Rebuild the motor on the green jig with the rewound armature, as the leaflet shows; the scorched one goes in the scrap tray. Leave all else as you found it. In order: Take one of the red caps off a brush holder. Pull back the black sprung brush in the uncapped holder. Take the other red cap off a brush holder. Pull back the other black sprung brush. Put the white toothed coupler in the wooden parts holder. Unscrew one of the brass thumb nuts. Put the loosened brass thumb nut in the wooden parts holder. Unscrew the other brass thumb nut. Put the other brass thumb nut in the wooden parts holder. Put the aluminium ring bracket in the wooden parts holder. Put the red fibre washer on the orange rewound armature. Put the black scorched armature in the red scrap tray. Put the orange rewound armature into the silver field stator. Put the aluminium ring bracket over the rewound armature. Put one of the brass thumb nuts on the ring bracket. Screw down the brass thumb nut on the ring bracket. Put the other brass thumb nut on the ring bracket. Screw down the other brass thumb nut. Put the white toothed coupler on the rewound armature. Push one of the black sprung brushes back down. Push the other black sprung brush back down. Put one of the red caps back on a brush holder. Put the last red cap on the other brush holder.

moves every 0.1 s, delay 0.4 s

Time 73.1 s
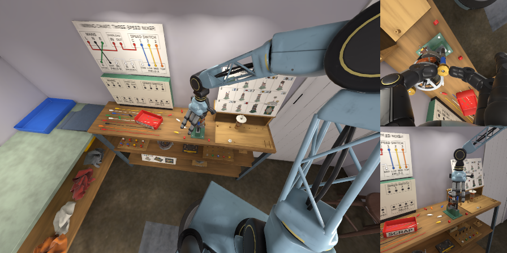C554 R514653374500600500429500429020t500476658i530607670m500520660r470611668e572519296

R500500499500546499500t500497500i500502499r500503498
R500500499500546500500t500499500i500511493r500508494
R501500499500546500500t500501500i500515489m500501500r500507495
R500500500500546499500i500514489r500506496
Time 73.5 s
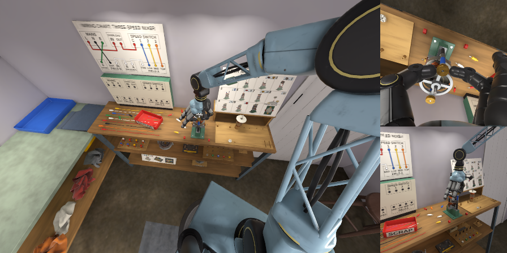C554 R514653374500600500401499490025t500474658i530604672m500522660r470608670e565517293

R499500500500544499500i500510492r500511491
R500501499501528500500i500506495
R501501498501510500500i500504497r500509493
Rr500505496
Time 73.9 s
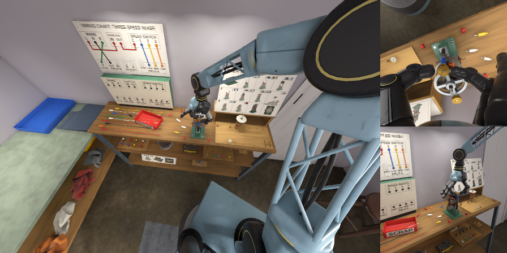C554 R514653374500600499417500556030t500471657i530613666m500525660r470612667e558515291

Rr500503497
Rr500502498
R500500499500500500500
R499500499500499500500t500503500m500497500
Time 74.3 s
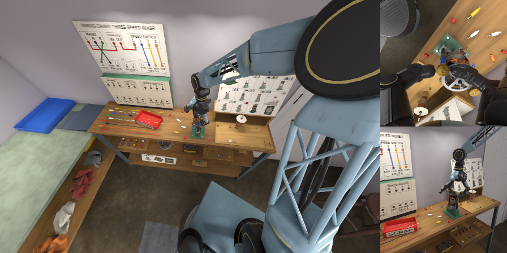C554 R514653375500600500448500585030t500472657i530623658m500525660r470621660e555515289

R499500499500497500500t500502500m500497499
R500501499500495500500t500509496i500496504m500485493r500496504
R500501499500492500500t500501500i500501500m500498500r500501500
R499501499500484500500t500501500m500499500r500500499
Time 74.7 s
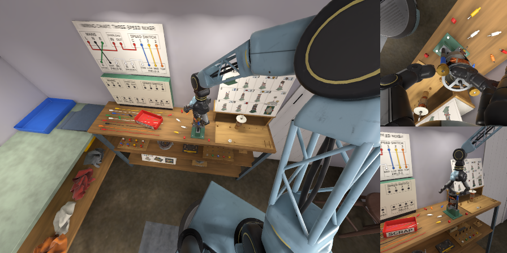C554 R514653375500600500448500585030t500472657i530624657m500525660r470624657e555515289

R499500498500469500500t500508497i500498501m500486494r500498501
R500500499500458500500t500517491i500494505m500474484r500494505
R500501499500454500500i500491507r500493505
R499500499500454500500t500515494i500493506m500478489r500494505
